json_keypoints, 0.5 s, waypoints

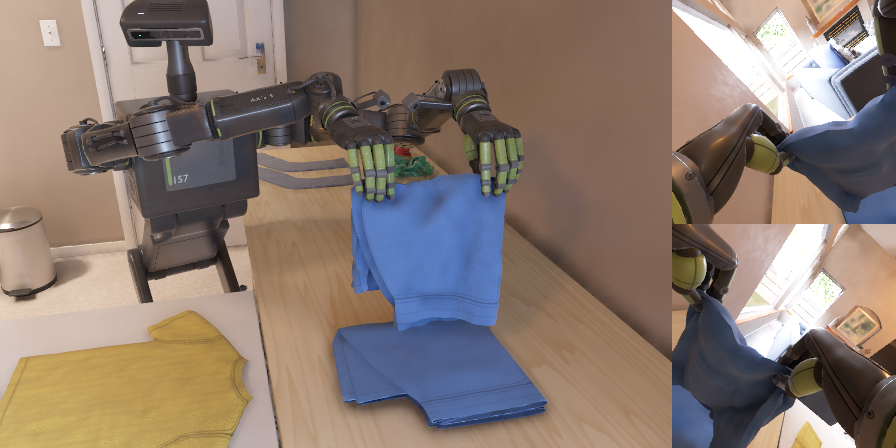R 623 163 1089, 47 0 -89, 88 -3 47, 2, tips 15 32 124, 22 50 126, 2 49 126, -13 48 122, -28 49 109. L 687 323 1087, 43 -13 -89, -86 25 -45, 3, tips 15 -31 124, 22 -49 125, 4 -50 127, -13 -48 122, -28 -49 109. Base. Camera 1350 -303 1423, -81 42 -41, 47 88 -2
{"right": {"points": [567.5, 163.8, 1195.5, 613.5, 163.8, 1084.1, 633.2, 163.1, 1094.4], "thumb": [15.5, 32.2, 124.4], "index": [21.7, 50.2, 125.6], "middle": [1.8, 48.7, 126.1], "ring": [-13.1, 48.0, 121.8], "little": [-27.6, 49.3, 109.3]}, "left": {"points": [634.5, 338.5, 1193.5, 676.6, 325.8, 1081.3, 696.4, 320.0, 1091.8], "thumb": [15.0, -31.3, 124.3], "index": [21.6, -49.0, 125.3], "middle": [3.7, -49.8, 127.0], "ring": [-12.9, -47.8, 121.8], "little": [-28.0, -49.1, 109.3]}, "base": [0.0, 0.0, 0.000]}

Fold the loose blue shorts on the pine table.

{"right": {"points": [568.7, 159.7, 1197.3, 615.6, 161.2, 1086.4, 633.3, 161.2, 1095.7], "thumb": [20.0, 70.7, 106.3], "index": [18.6, 28.0, 114.6], "middle": [4.8, 37.4, 120.1], "ring": [-12.8, 46.8, 121.2], "little": [-27.5, 50.1, 109.3]}, "left": {"points": [635.4, 339.0, 1195.0, 678.9, 325.9, 1083.5, 696.0, 320.8, 1092.5], "thumb": [19.9, -70.0, 106.3], "index": [18.1, -27.5, 114.1], "middle": [4.8, -36.2, 119.1], "ring": [-12.5, -47.1, 122.1], "little": [-27.5, -49.4, 109.3]}, "base": [-0.1, -0.2, 0.000]}
